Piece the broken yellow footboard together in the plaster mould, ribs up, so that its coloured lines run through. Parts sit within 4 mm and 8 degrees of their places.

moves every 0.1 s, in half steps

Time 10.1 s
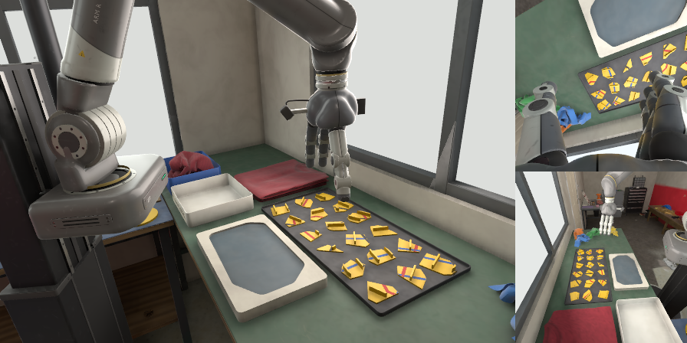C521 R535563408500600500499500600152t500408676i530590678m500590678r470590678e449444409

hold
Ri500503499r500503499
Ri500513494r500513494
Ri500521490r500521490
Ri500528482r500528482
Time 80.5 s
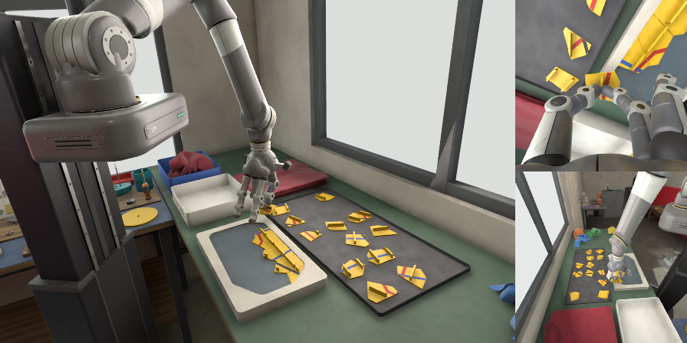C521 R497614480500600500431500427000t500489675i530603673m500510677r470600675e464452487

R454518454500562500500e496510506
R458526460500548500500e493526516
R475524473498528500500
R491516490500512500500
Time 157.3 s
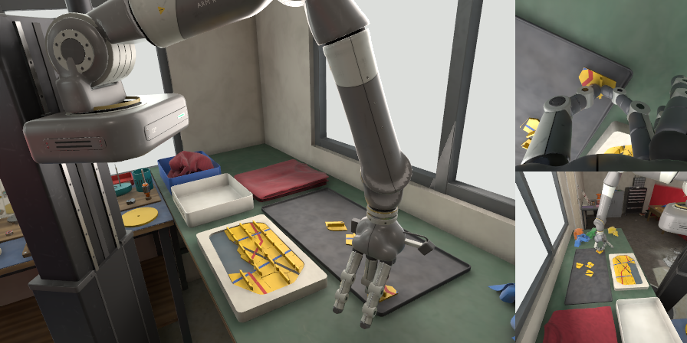C521 R558629395500600500430500428000t500488675i530617663m500509677r470617663e519469400

R490450505500502500500i500492506r500492506
R472436509500504500500i500492505r500492505
R441442519500508500500i500492505r500492505
R411460529500512502500i500492505r500492505
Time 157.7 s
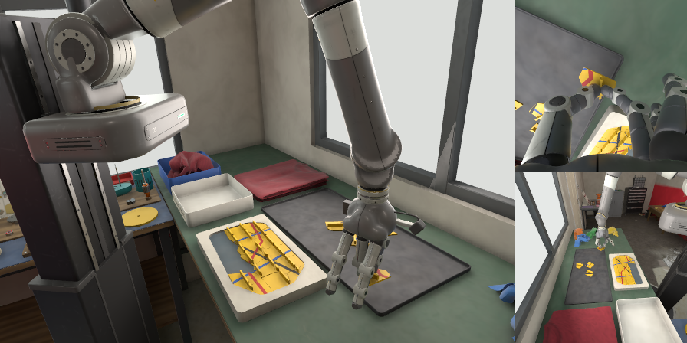C521 R553618396501600500428500430000t500488675i530609669m500509677r470609669e514456402

R396480535500514502500i500492505r500492505
R392494536500514502500i500492504r500492504
R390500536500514500500i500493503r500493503
R390500536500514500500
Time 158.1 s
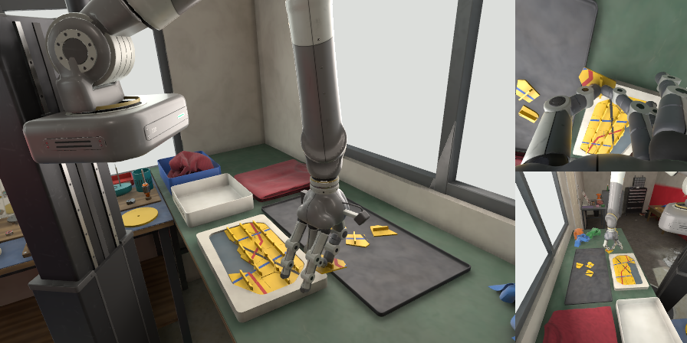C521 R527614405501600500421501439000t500488675i530598675m500509677r470598675e511447406

R390500536500514502500i500496502r500496502
R390500536500514502500e499496514
R392500536500514502500e503504516
R390500536500514502500e507512514
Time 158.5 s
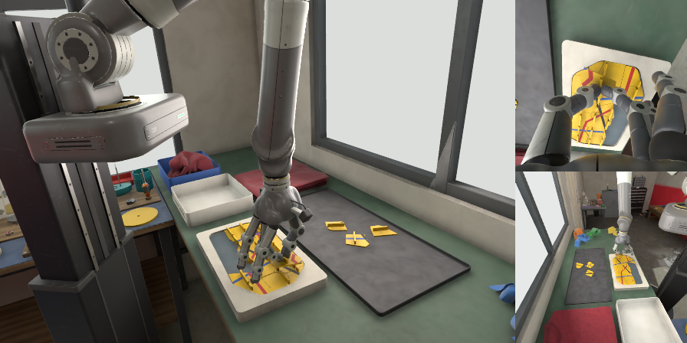C521 R505614412500600500415500447000t500488675i530595676m500509677r470595676e510446409

R390502536500516502500e511524509
R394506536500516500500e518538499
R411516529502512500500e525556485
R437526519502508502500e527566473
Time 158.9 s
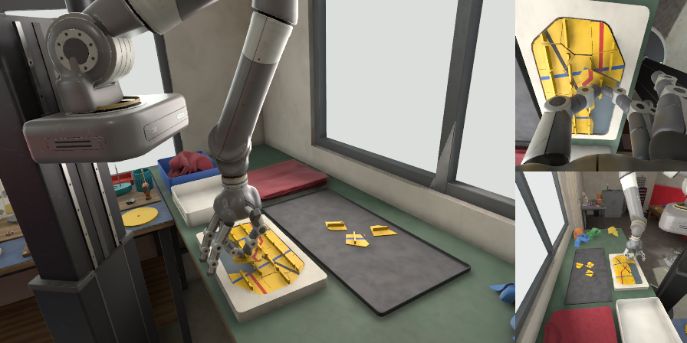C521 R480616420500600500409500458000t500488675i530594677m500509677r470594676e514455410

R465524512500504502500e519556473
R488516505500502500500e511530477
R498508500
hold
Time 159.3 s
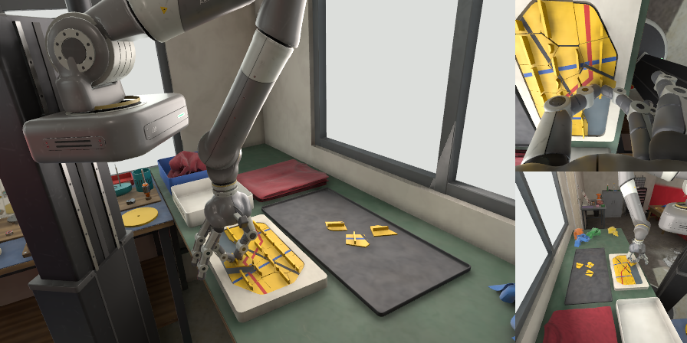C521 R475620422500600500408500460000t500488675i530594677m500509677r470594676e517463405

hold
hold
hold
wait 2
R502508502
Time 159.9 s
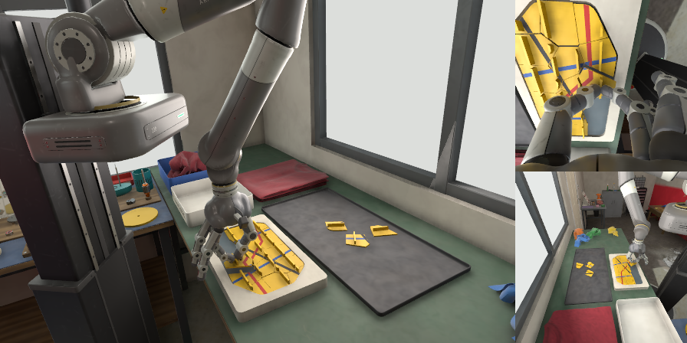C521 R475620422500600500408500460000t500488675i530594677m500509677r470594676e517463405

R502518504500498500500
R502518502
R500512500
R500508498
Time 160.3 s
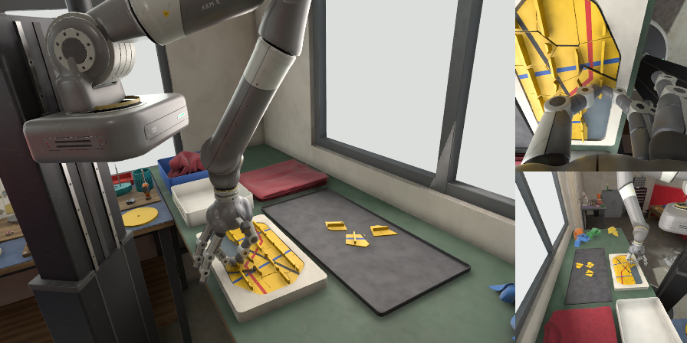C521 R476623422500600500409500459000t500488675i530594677m500509677r470594676e518467405

R500508500
R500506500
R500504500
R500502498
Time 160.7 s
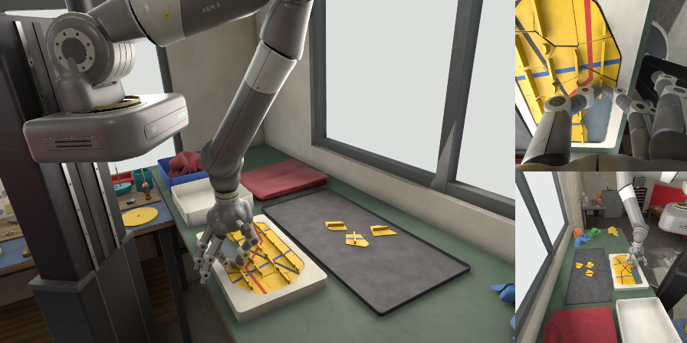C521 R476625422500600500409500459000t500488675i530594677m500509677r470594676e519468405

hold
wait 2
Rt500508497m500488495
Rt500501500m500499500
R500498500t500498500m500501500
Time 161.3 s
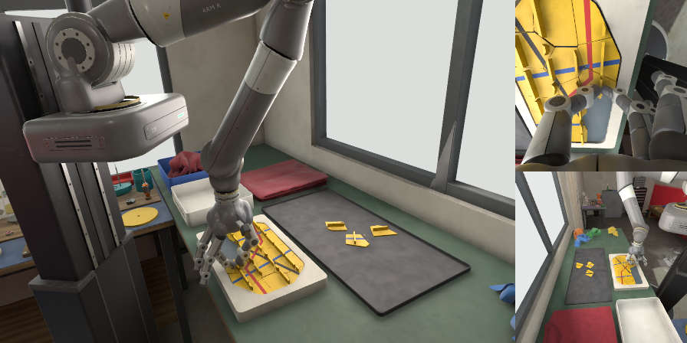C521 R476625422500600500409500459000t500488675i530594677m500509677r470594676e519468405

R500496500t500497500m500502500
R498496500t500496499m500503499
R498496500t500492500i500509496m500509500r500509496
R500486500i500517491r500517491
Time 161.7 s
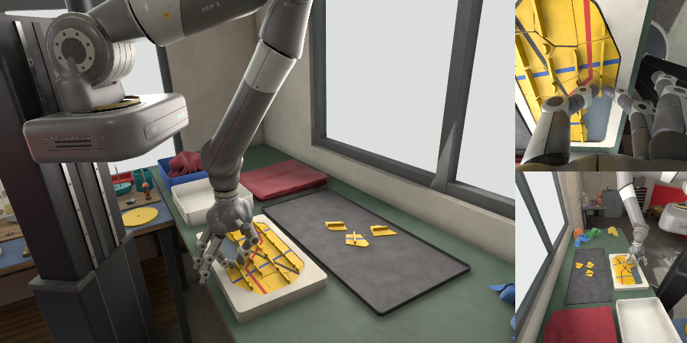C521 R476624422500600500409500459007t500483675i530596676m500513677r470596676e519467405

R504474502500498500500i500517491r500517491
R520460507500492500500t500497501i500516489r500516489
R543452514500486500500i500513490r500513490
R577466526500478500500i500510492m500501500r500511491
